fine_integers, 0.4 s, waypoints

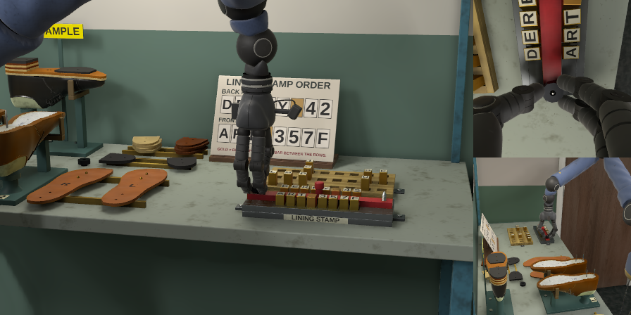R 390 -712 859, 0 0 -100, -97 24 0, 17, tips 0 -22 176, 15 16 177, -15 19 177. Base. Camera -1084 -784 1294, 96 7 -25, 7 -100 -1
39048,-71198,85853,19290,-24733,20,1660,0,-2176,17569,1517,1560,17740,-1517,1910,17708,0,0,0

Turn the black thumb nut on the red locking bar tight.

39093,-71185,85857,16150,-26880,-16,28,0,224,16468,1517,-197,16948,-1517,10,16908,6,3,1
